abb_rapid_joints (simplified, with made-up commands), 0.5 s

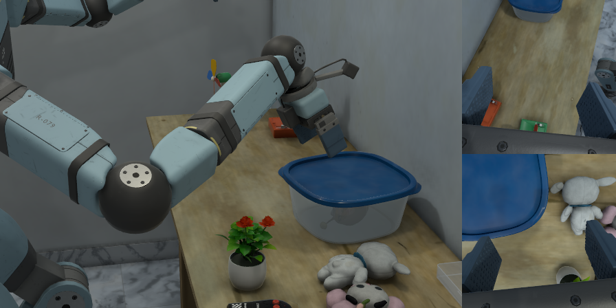R joints 63 42 -54 97 -127 90 29, 695 -294 226, 43 -1 -91, 21 -97 11, 94. L joints 68 49 -42 92 108 -80 140, 655 285 397, 18 -76 -62, -98 -20 -4, 94. Torso joints 266. Camera 289 -1543 725, 18 91 -37, 98 -19 0
T_ROB_R: MoveAbsJ [62.5,42.0,-54.0,97.3,-126.8,90.5,29.4], v10, fine, tool0;
T_ROB_R: g_MoveTo 94.0;
T_ROB_L: MoveAbsJ [67.8,48.6,-42.2,92.3,107.6,-79.8,139.9], v10, fine, tool0;
T_ROB_L: g_MoveTo 94.0;
Set_torso [266.5];

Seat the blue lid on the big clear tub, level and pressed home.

Stop;
